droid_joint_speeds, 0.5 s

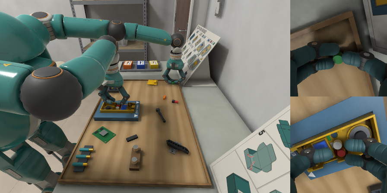R joints 97 35 -71 106 84 -91 -69, 405 11 59, 0 1 -100, -94 34 0, 16, tips 0 -17 129, 12 16 131, -12 16 131. L joints 100 36 -88 24 -76 80 -15, 678 280 14, 0 -1 -100, 92 -39 1, 6, tips 0 13 129, 12 -7 130, -12 -13 131. Torso joints 437. Base. Camera 553 -517 430, -4 84 -54, 100 4 -2

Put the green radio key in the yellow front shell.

[0.00, 0.05, 0.02, 0.04, 0.02, -0.02, 0.10, 0.79, 0.000, -0.011, 0.000, 0.000, 0.012, 0.000, 0.000, 0.010, 0.000, 0.01, 0.01, 0.00, 0.02, 0.00, 0.00, 0.01, 0.98, 0.000, 0.000, 0.000, 0.000, 0.000, 0.000, 0.000, 0.000, 0.000, 0.000, 0.000, 0.000, 0.000]
